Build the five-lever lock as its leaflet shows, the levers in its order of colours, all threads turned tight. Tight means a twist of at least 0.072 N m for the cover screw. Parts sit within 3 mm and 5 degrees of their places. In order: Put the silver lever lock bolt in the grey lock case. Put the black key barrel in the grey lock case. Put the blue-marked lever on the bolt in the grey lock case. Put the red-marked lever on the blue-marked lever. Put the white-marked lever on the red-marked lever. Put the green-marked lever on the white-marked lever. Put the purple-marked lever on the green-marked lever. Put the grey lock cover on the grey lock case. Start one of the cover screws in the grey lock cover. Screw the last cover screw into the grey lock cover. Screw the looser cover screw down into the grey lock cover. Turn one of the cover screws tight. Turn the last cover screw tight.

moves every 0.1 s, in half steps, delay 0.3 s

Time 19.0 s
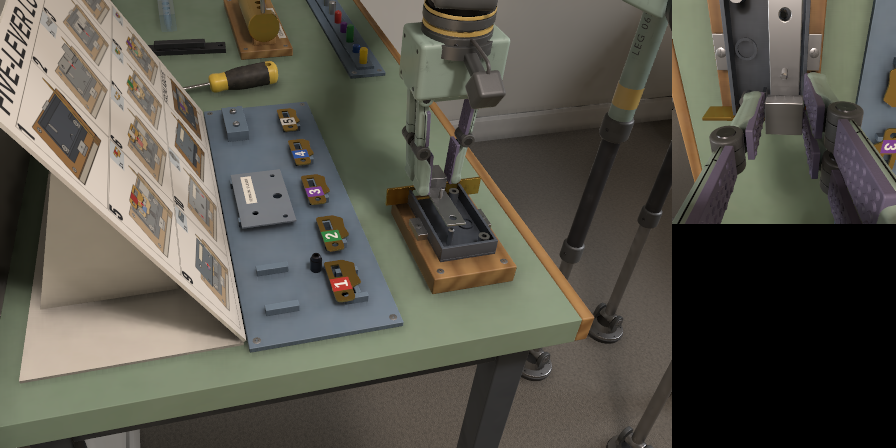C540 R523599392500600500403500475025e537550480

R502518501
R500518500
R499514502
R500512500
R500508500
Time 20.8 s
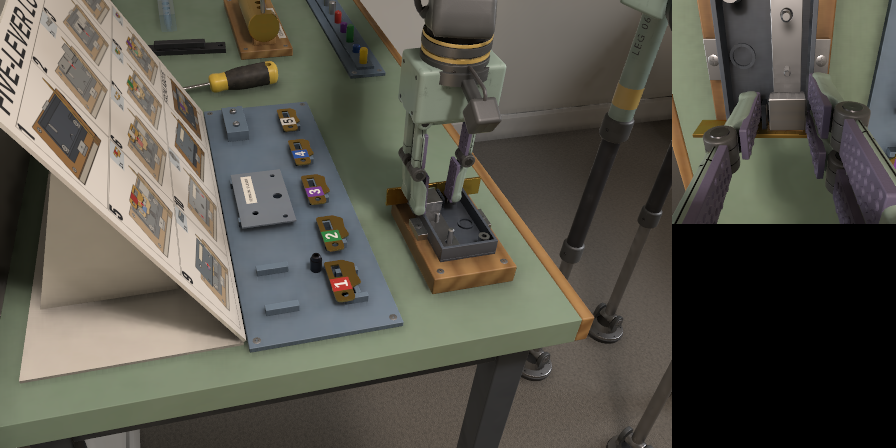C540 R524606392500600500403500475031e536553481

R486480492499496502500
R464474478494482508500e502490486
R437478465491464516500e501494483
R415488454487446527500
R401500446485434535500
R408510446491430537500e491526490
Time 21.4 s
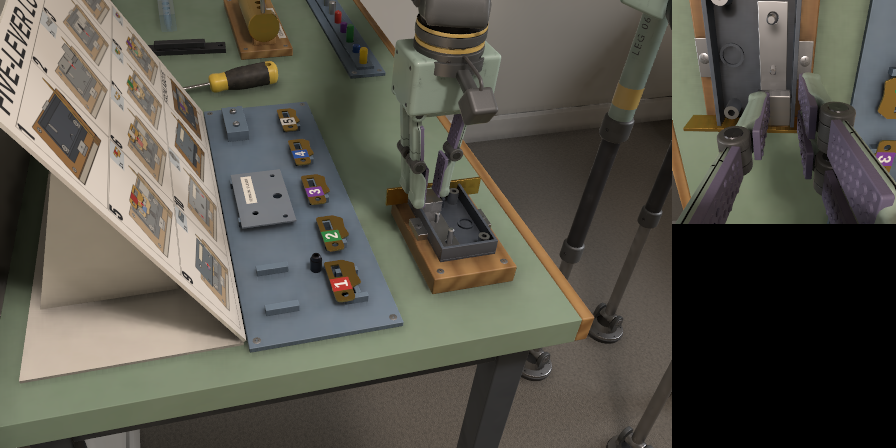C540 R518602389496600497406496467019e537552478

R422518454495434537500e493522495
R446520469498448530500e496518500
R472520484499468517500
R490512494501484509500
R496504498
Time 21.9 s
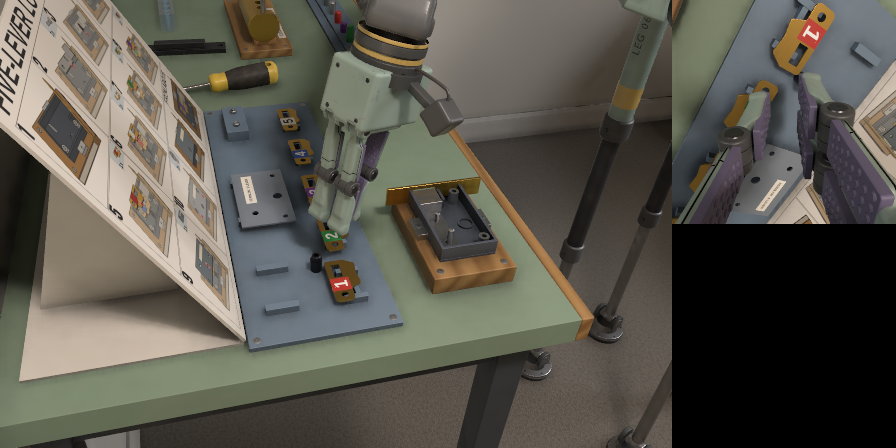C540 R496603376474595481444469423019e534557475

hold
R500500500
R500502500501500498500
R494506498511500485500
R492510494521500470500
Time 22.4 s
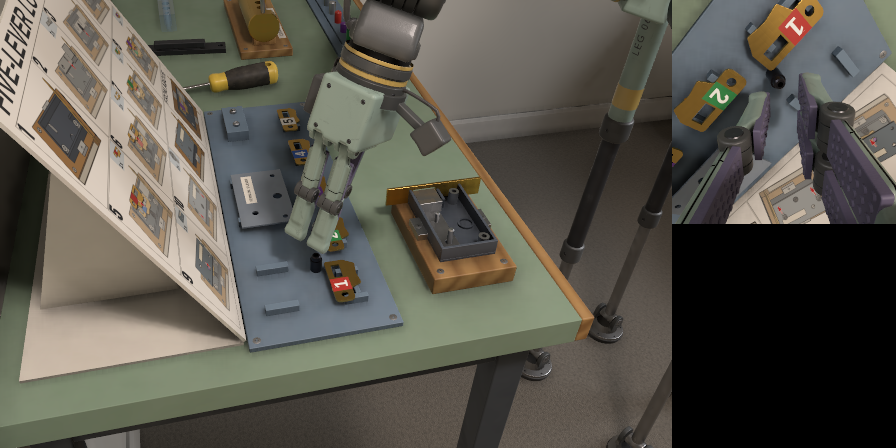C540 R493605375471593478454466418018e534559475

R490516492528500464500
R494518493527500466500
R497516497518500477500
R498514499510500487500
R497510501
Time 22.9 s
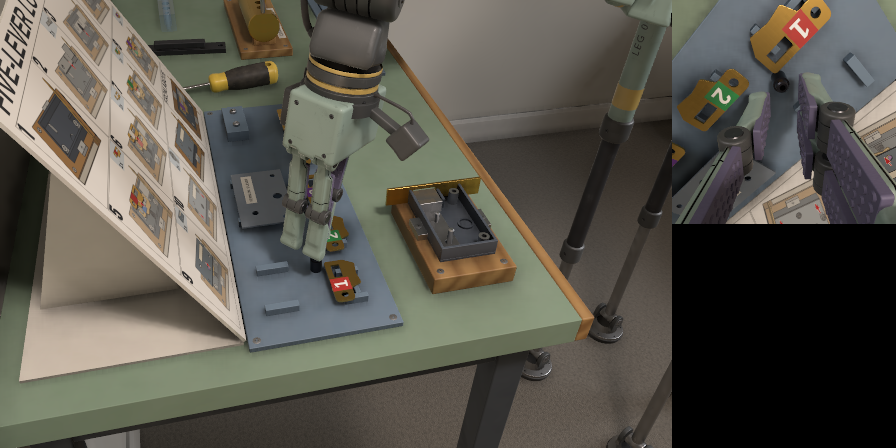C540 R492608374491599493449490414019e534561457

R498506499501500498481
hold
hold
hold
hold
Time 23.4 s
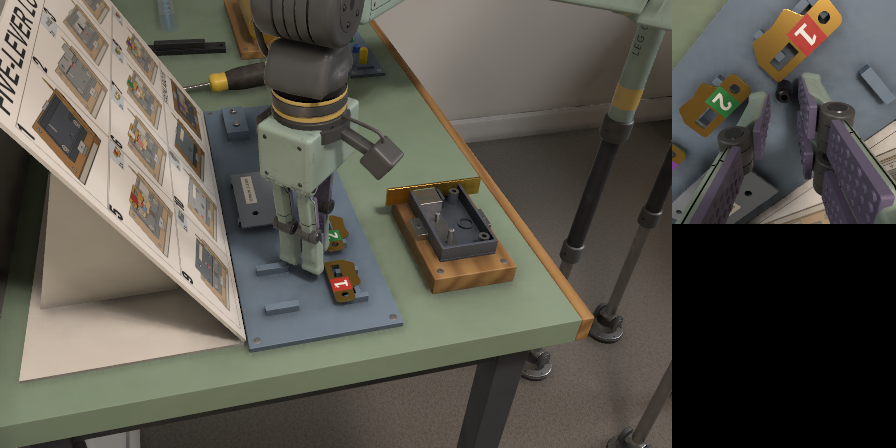C540 R491611374501600500449500414017e535563451

hold
hold
hold
R502488501
R507476503e503480503
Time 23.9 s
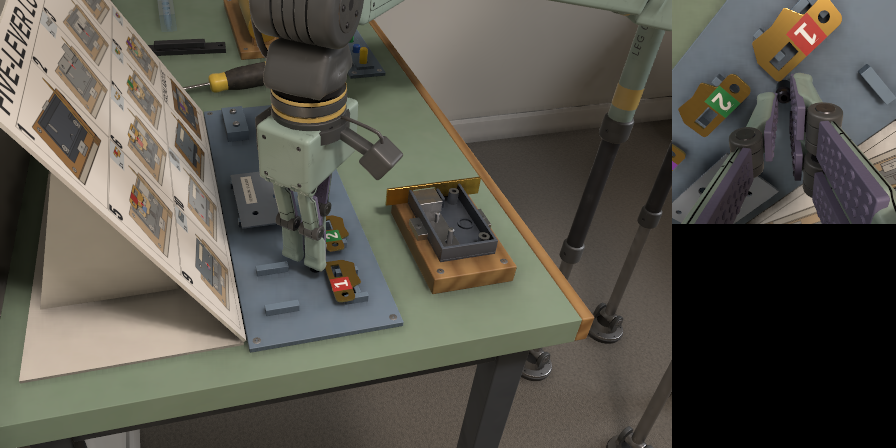C540 R491611374501600500449500414008e535563452

R528464510
R555460519
R579460529
R594468535e500474567
R600478535e503474564
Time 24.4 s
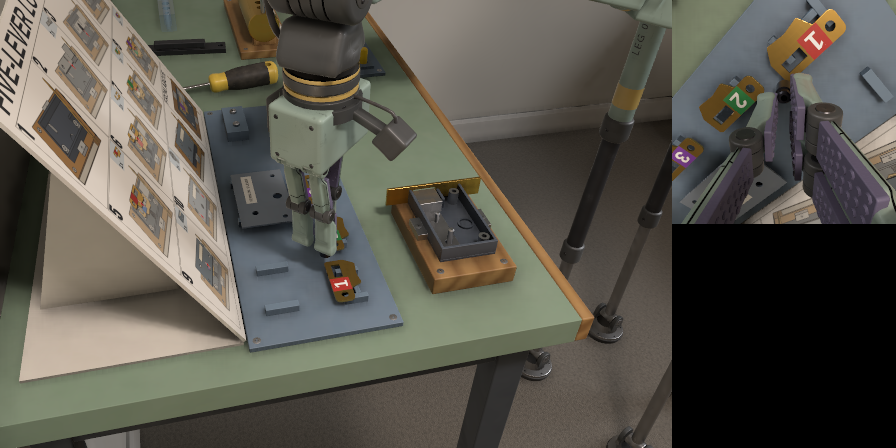C540 R497604375500600500449500414008e535558456

R604484537501500498500e505478561
R595494533e505488550
R580502527e504494536
R557510519
R532512511
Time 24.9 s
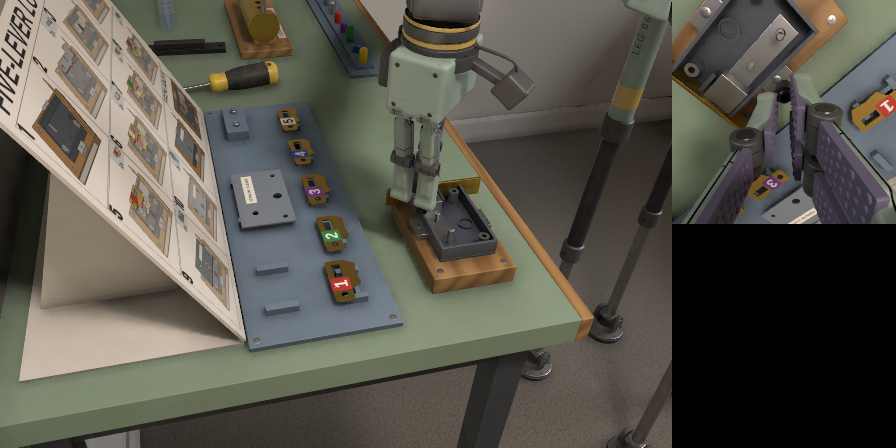C540 R523598385499600499449499414008e536552473

R514510504
R504504500
hold
hold
R500504500
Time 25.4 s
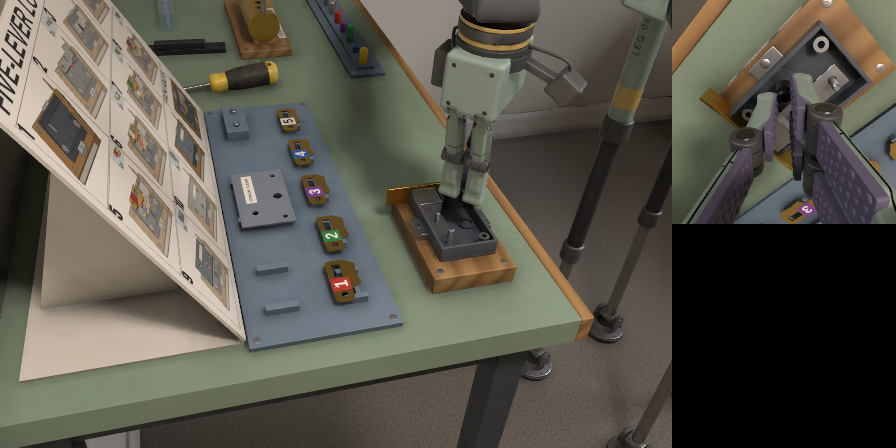C540 R531601388500600500449500414008e536553477

R500510500
R499514502
R497516501
R498514499
R501512498
R503510499
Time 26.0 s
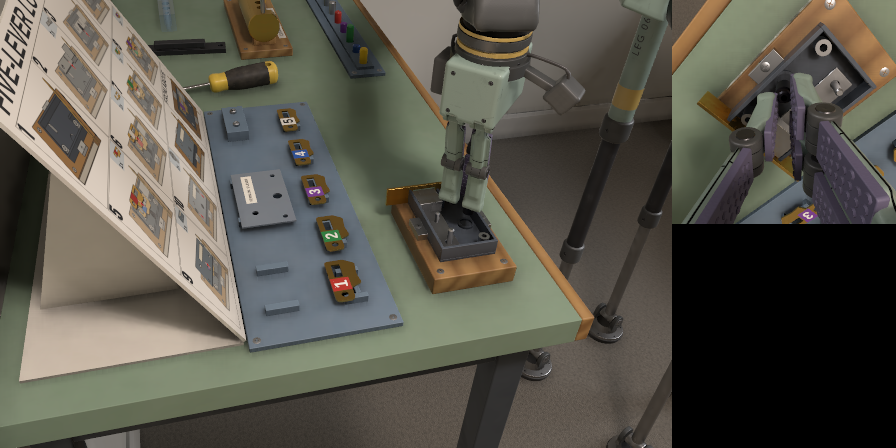C540 R531603388500600500449500414008e536554477

R500508500
hold
R500502500
hold
hold
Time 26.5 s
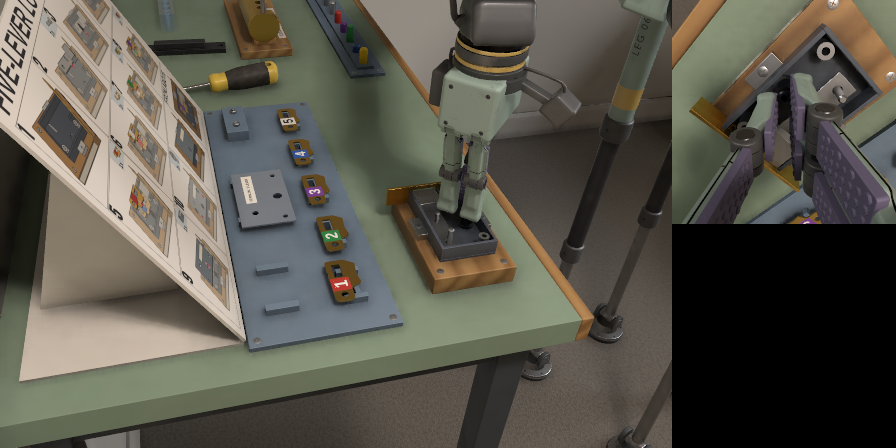C540 R531606388500600500449500414008e535556477

hold
R500500500500500500510
R500500500500500500508
hold
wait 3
R493490506500500500540
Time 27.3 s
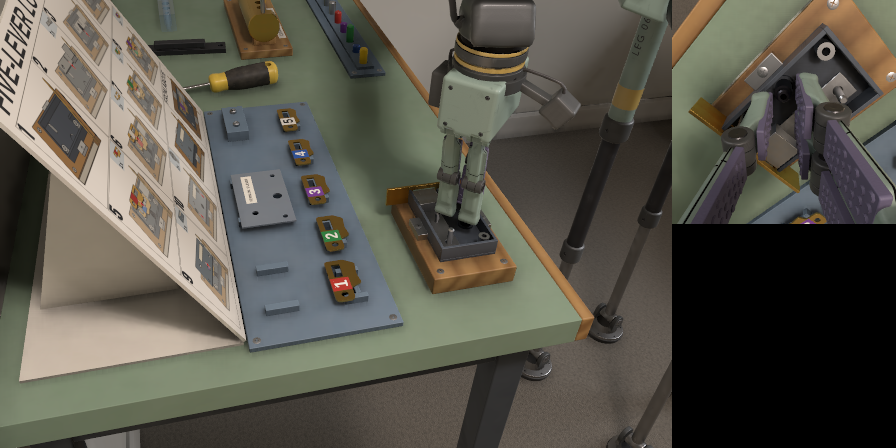C540 R531606388500600500449500414016e535556477

R485482515499496502540
R461478536498486510540e508488538
R437482558496474520540e512492566
R415492579495460528538e517502589
R405500588494450534500e521518604
R401508591500446537500e526526604
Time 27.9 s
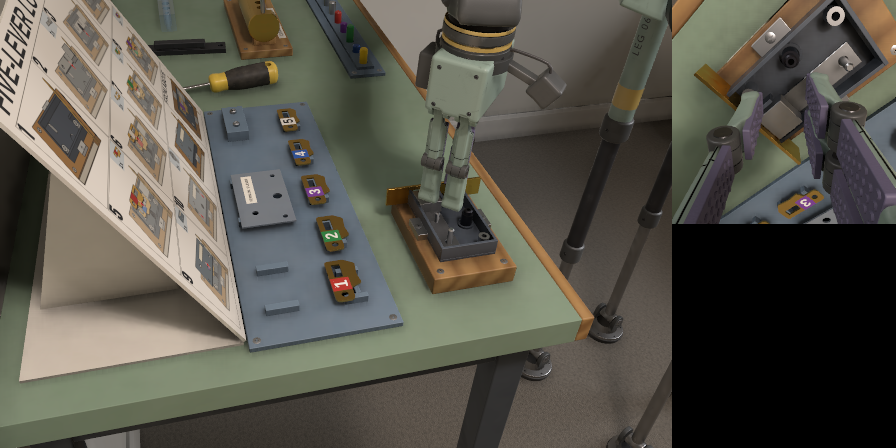C540 R523602394493600498458495409037e537554485

R402514589504446532500e530526595
R411520582510448524500e527526576
R426522569513452516500e521526554
R449522548511464509500e511522531
R471520527509478504500e506516518
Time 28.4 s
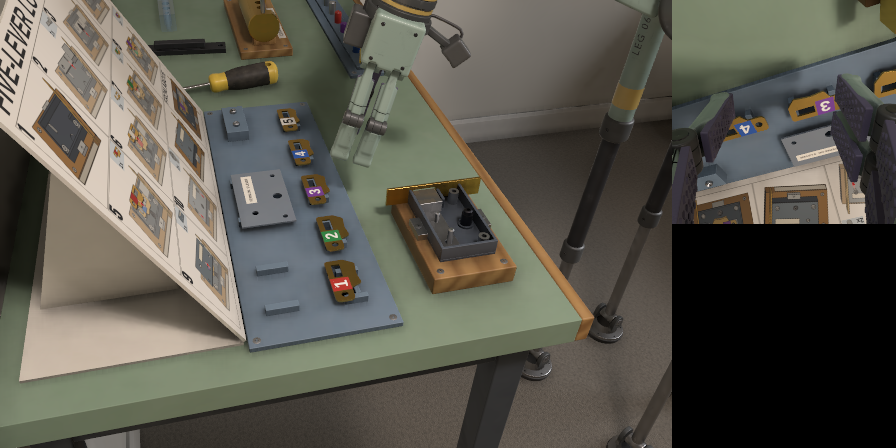C540 R498604417469594489506490401066e543560510

R489512511506488502500e502504505
hold
hold
hold
R494504498505502483500
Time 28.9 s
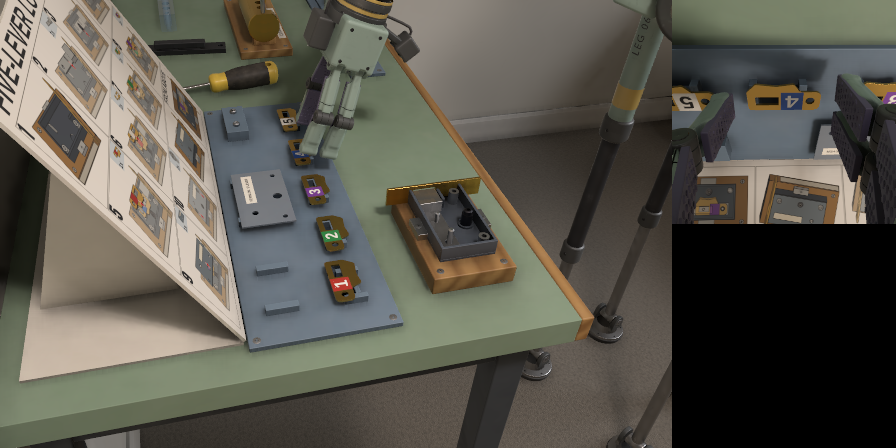C540 R491608425467594489526497403066e545563514

R488508497512502466500
R489514495513500458500
R492514494512500462500
R494512498509500473500
R498512499506500485500
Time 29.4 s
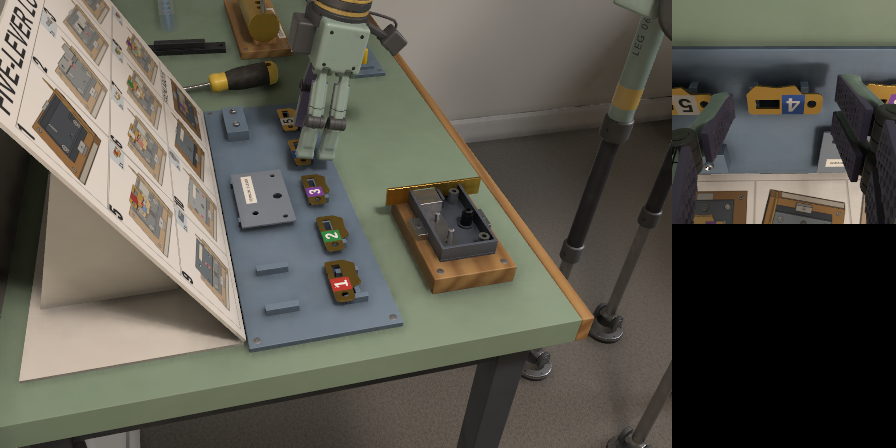C540 R489610424486599495525499403066e540564505

R500510500
R500504500503500499460
R499502502502502501460
R498500499500502500460
R500500500500500500460
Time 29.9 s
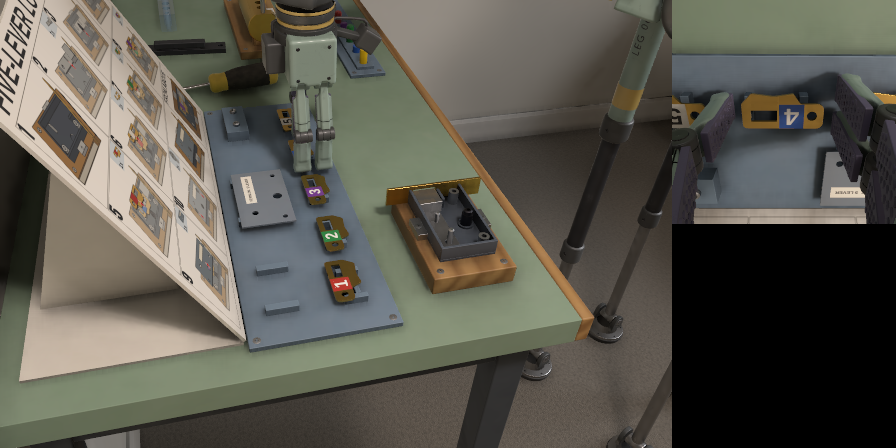C540 R488613424500600500525500403066e537565498

R500500500500500500460e502492501
R500500500500500500490
R500500500500500500490
R500500500500500500490
hold
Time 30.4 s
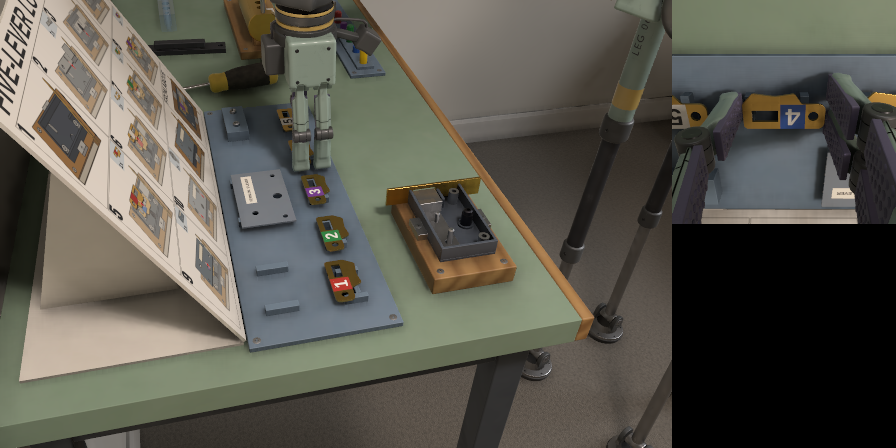C540 R488613424500600500524500403055e537564498

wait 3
R501490498
R508476492
R525466476
R545462456
R561464437e497474471
R572472426e496476464
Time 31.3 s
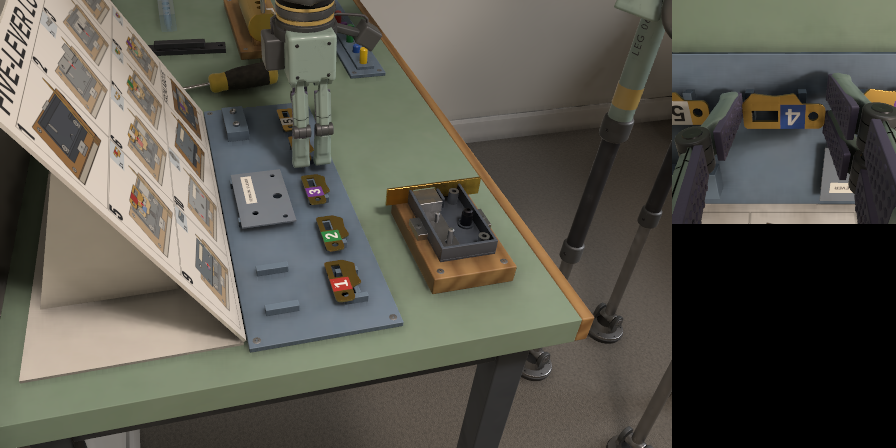C540 R489609423500600500524500403055e537563497

R578480422e495480459
R579484420e494484452
R579488420e495486450
R580492418e494488441
R571500430e496492448
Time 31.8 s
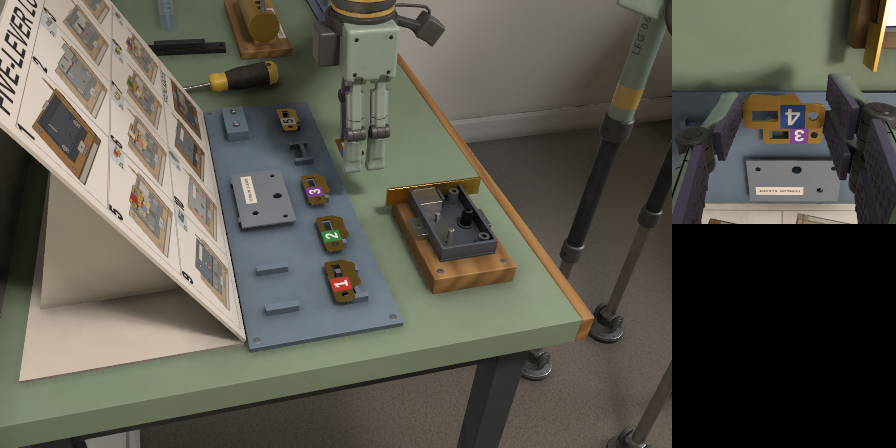C540 R507602405500600501524501403055e536557487

R560506440e497498455
R542510457e497502466
R523512475
R511508489
hold
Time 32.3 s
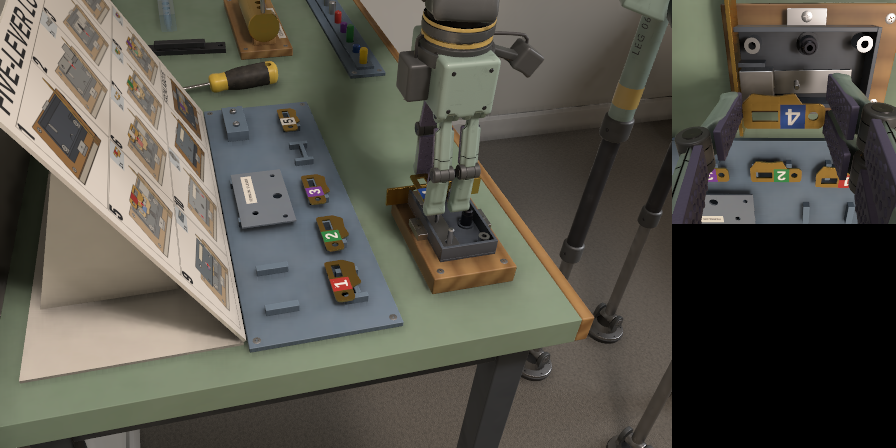C540 R526601386500600501524500403055e535555474

hold
hold
R497504501
R497510501500498500500
R498512499
R498510499
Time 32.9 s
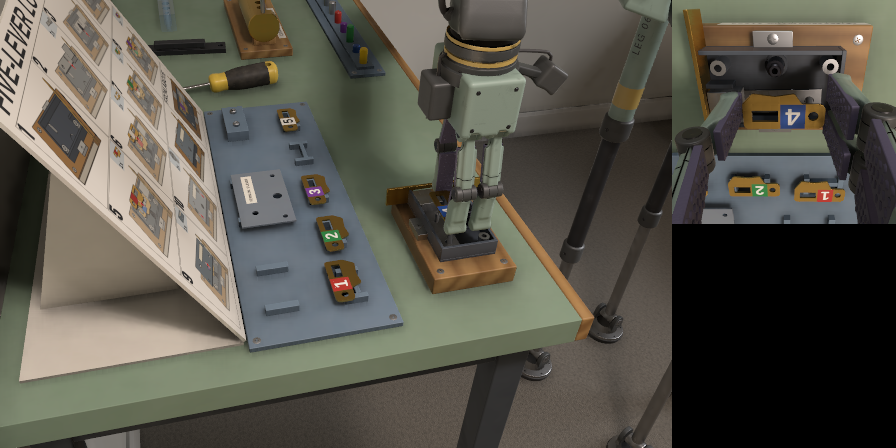C540 R528603384500600500524500403055e535556473

R500508500
R500506500
R500504500
hold
hold
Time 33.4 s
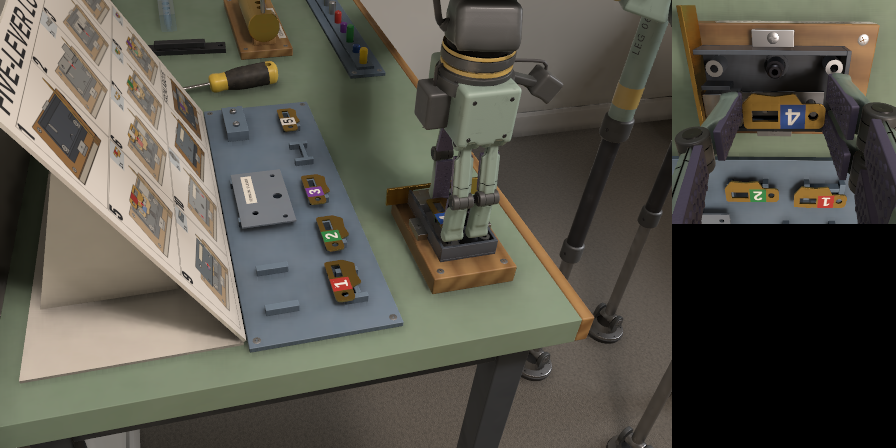C540 R527605384500600500525500403055e534557473

hold
R500500500500500500510
R500500500500500500506
hold
hold
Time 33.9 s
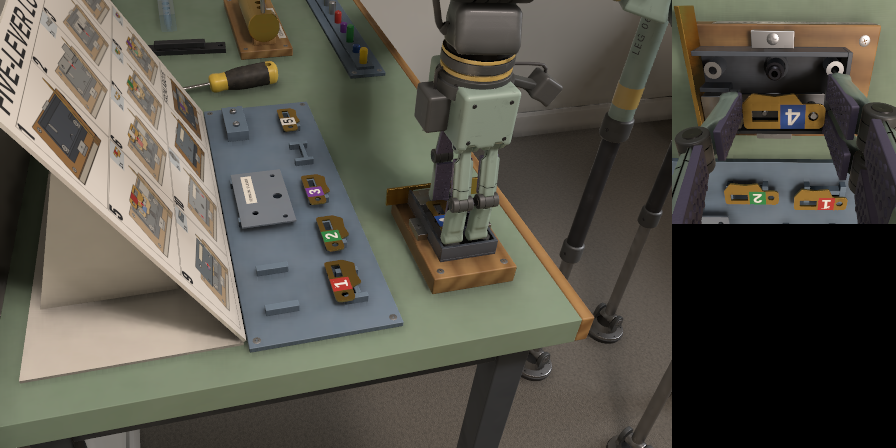C540 R527606384500600500525500403056e534557473

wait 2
R496492498
R490482494499500502500
R471476481494500508500
R448480468488500514500e503490488
R430494455481500520500e501496492
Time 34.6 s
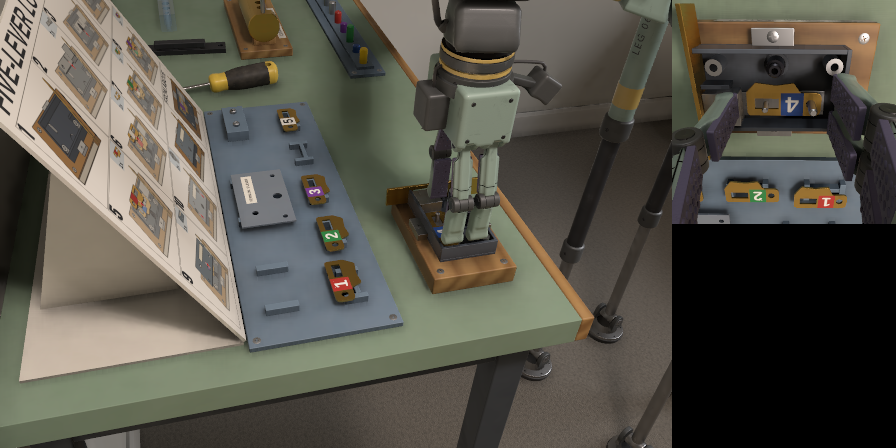C540 R526604383500600500525500403061e535557472

R417506450476500527500e498506499
R422518452477500529500
R436522462478500526500
R459524474484500517500
R478520486489500511500
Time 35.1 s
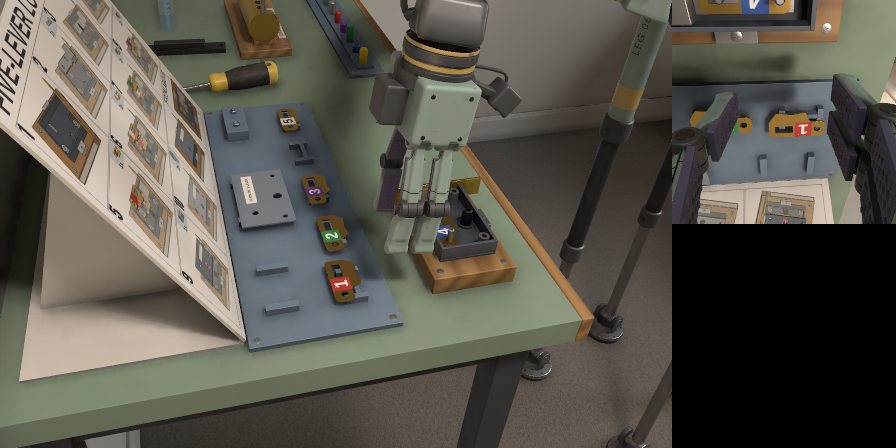C540 R509603372481597484526489404061e534557470

R492512494
hold
hold
R497506497512502486500
R494512493525502471500
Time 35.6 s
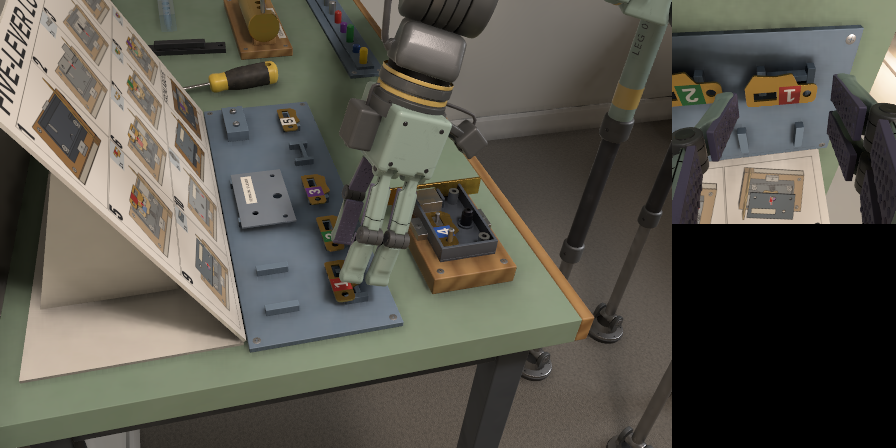C540 R503607369473593476527484405061e533561472

R493518491529500467500
R494518493528500468500e512502410
R497516497521500476500e511502431
R499512497512500488500e507506462
R497510501
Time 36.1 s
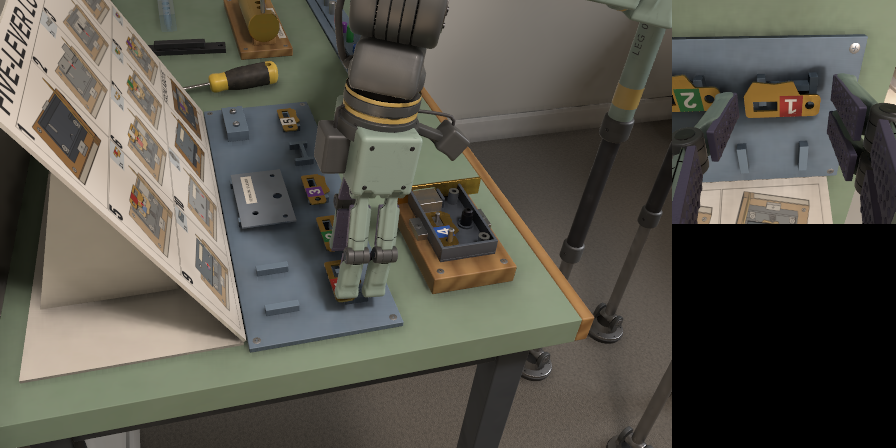C540 R501610367494600495524496403061e534562455

R500506500500502500460
R500502500500502500460
R500500500500500500460
R500500500500500500460
R500500500500500500490
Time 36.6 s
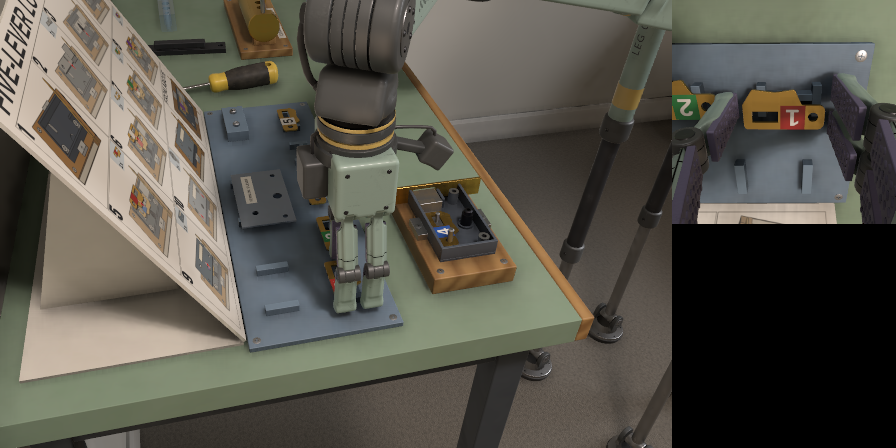C540 R501613367500600500523500403057e535563450

R500500500500500500490
R500500500500500500490
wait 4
R502488501
R507474505
R525460517
R550454532
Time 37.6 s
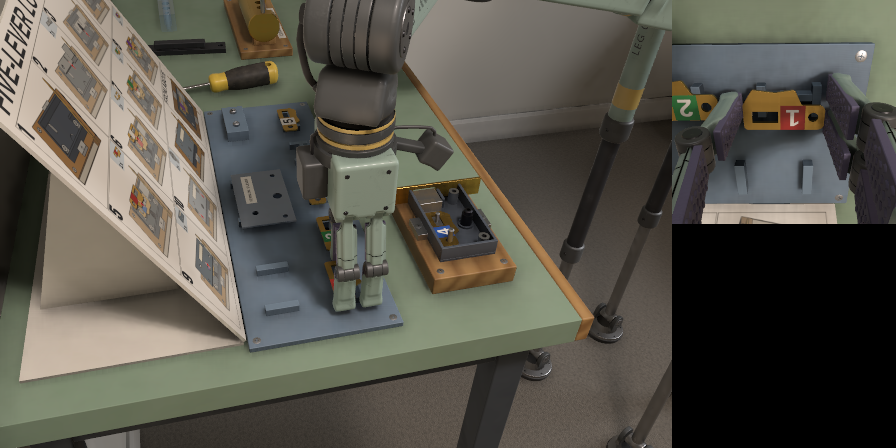C540 R501612367501600500524500403055e535563450

R574458546e497470568
R587468556500498500500e499470575
R589484557e500480572
R577498549e500492556
R555508534502500496500
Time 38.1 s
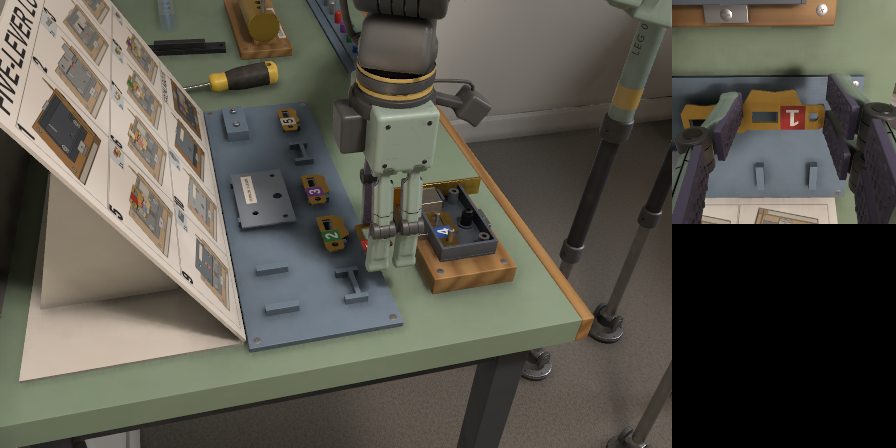C540 R513602375499600499524500403055e535556464

R531512519
R514510508
hold
hold
hold
